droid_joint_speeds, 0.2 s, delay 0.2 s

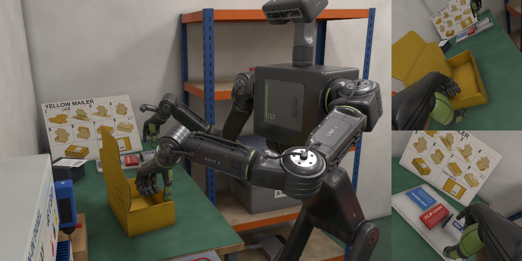R joints -4 31 43 118 1 -103 53, 294 -601 104, 16 -4 -99, 3 -100 4, 45, tips 16 6 125, 15 87 126, 6 44 73, -10 40 65, -21 39 59. L joints 69 16 -69 79 86 -63 -22, 499 -70 124, -6 -8 -99, -20 98 -7, 35, tips 15 -22 124, 22 -72 126, 4 -72 125, -13 -72 121, -27 -74 109. Torso joints 456. Base. Camera 877 761 556, -50 -82 -27, -85 52 -3

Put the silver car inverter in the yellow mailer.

[0.06, 0.07, 0.16, -0.25, -0.10, -0.05, 0.09, 0.49, 0.000, 0.000, 0.000, 0.000, 0.000, 0.000, 0.000, 0.000, 0.000, 0.000, 0.000, 0.000, 0.000, 0.000, 0.000, -0.09, 0.28, 0.05, 0.43, -0.39, 0.17, 0.92, 0.53, 0.001, 0.010, 0.000, 0.003, -0.006, 0.003, 0.001, -0.007, 0.000, -0.001, -0.006, 0.000, 0.000, -0.005, 0.000, 0.000, 0.000, 0.000, 0.00]
